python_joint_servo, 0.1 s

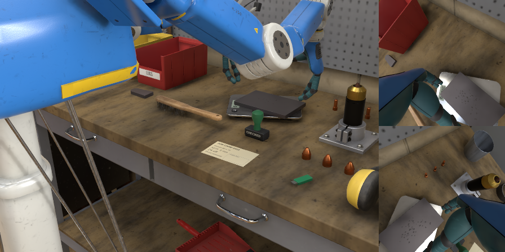R joints 48 15 -15 60 33 -103 96, 647 -110 120, -19 65 -74, 17 -72 -68, 96, tips 15 -12 123, 20 103 125, 4 102 127. L joints 46 15 -27 72 40 -102 127, 622 46 121, 2 -68 -73, 5 -73 68, 96, tips 15 12 123, 21 -99 126, 4 -102 127. Torso joints 799. Base. Camera -335 -849 550, 57 70 -43, 77 -64 -3
right.servo_j([0.839, 0.258, -0.267, 1.051, 0.576, -1.795, 1.677])
right.gripper.move(0.096)
right.move_thumb(0.015, -0.012, 0.123)
right.move_index(0.020, 0.103, 0.125)
right.move_middle(0.004, 0.102, 0.127)
left.servo_j([0.797, 0.270, -0.467, 1.249, 0.705, -1.772, 2.224])
left.gripper.move(0.096)
left.move_thumb(0.015, 0.012, 0.123)
left.move_index(0.021, -0.099, 0.126)
left.move_middle(0.004, -0.102, 0.127)
torso.move(0.799)
base.move(0.000, 0.000, 0.000)

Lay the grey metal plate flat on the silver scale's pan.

right.servo_j([0.786, 0.317, -0.277, 1.274, 0.647, -1.946, 1.620])
right.move_index(0.021, 0.106, 0.125)
right.move_middle(0.004, 0.106, 0.126)
left.servo_j([0.779, 0.317, -0.479, 1.431, 0.781, -1.897, 2.185])
left.move_thumb(0.015, 0.012, 0.124)
left.move_index(0.021, -0.106, 0.125)
left.move_middle(0.004, -0.106, 0.125)
